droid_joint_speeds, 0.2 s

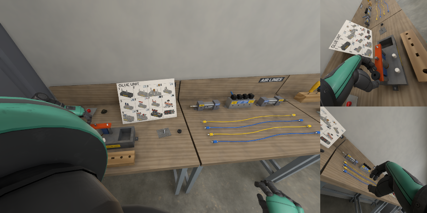R joints 20 74 -79 131 -66 -54 109, 367 -166 184, 70 10 -71, 66 31 69, 19, tips 15 30 124, 24 64 125, 6 64 125, -10 40 66, -22 39 59. L joints -39 49 57 72 95 -81 -80, 196 666 161, 0 0 -100, -89 46 0, 30, tips 15 -24 125, 23 -70 126, 6 -68 125, -9 -40 61, -21 -39 55. Torso joints 418. Base. Head 34 40. Camera 76 51 668, 63 43 -64, 56 -83 0

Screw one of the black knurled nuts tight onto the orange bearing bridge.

[0.03, -0.07, 0.02, -0.02, 0.10, 0.02, -0.10, 0.79, 0.000, 0.000, 0.000, 0.000, 0.000, 0.000, 0.000, 0.000, 0.000, 0.000, 0.000, 0.000, 0.000, 0.000, 0.000, 0.05, -0.02, -0.04, -0.03, -0.07, 0.13, 0.19, 0.69, 0.000, 0.000, 0.000, 0.005, -0.001, -0.001, 0.000, -0.007, -0.002, 0.000, 0.000, 0.000, 0.000, 0.000, 0.000, 0.000, -0.002, -0.004, 0.00, 0.00, 0.00]
